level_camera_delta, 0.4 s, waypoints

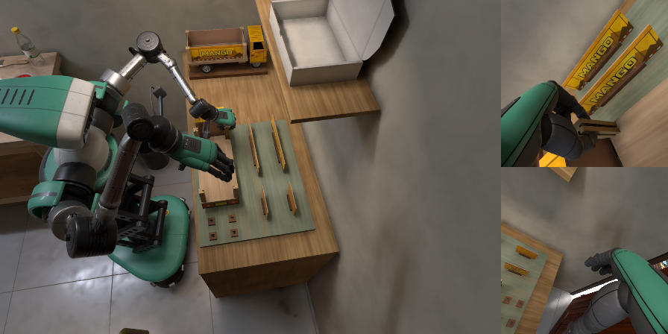R -100 648 372, 0 100 0, 100 0 -1, 96, tips 15 -12 123, 21 106 124, 4 106 125, -13 107 122, -28 104 102. L -85 1091 827, -5 96 27, -99 -1 -13, 8, tips 16 -29 124, 16 -59 125, 6 -45 63, -10 -42 56, -22 -41 51. Base. Camera 1275, 2 87 50, 100 -2 0

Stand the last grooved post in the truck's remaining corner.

R500500500 L500499501500500500498t500500500i500500500m500500500r499500500l500500500
